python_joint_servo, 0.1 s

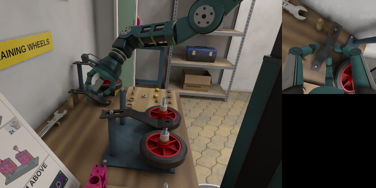R joints 58 30 48 51 -75 42, 458 -398 31, 44 -31 -84, -58 -82 0, 43, tips 0 -38 153, 22 13 152, -22 13 153. Torso joints 815. Base. Camera 615 217 329, -46 -78 -43, -87 49 4
arm.servo_j([1.019, 0.523, 0.841, 0.893, -1.308, 0.735])
arm.gripper.move(0.043)
arm.move_thumb(0.000, -0.038, 0.153)
arm.move_index(0.022, 0.013, 0.152)
arm.move_middle(-0.022, 0.013, 0.153)
torso.move(0.815)
base.move(0.000, 0.000, 0.000)

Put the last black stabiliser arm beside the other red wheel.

arm.servo_j([1.018, 0.522, 0.844, 0.892, -1.310, 0.737])
arm.gripper.move(0.042)
arm.move_thumb(0.000, -0.035, 0.153)
arm.move_index(0.021, 0.012, 0.153)
arm.move_middle(-0.021, 0.012, 0.153)
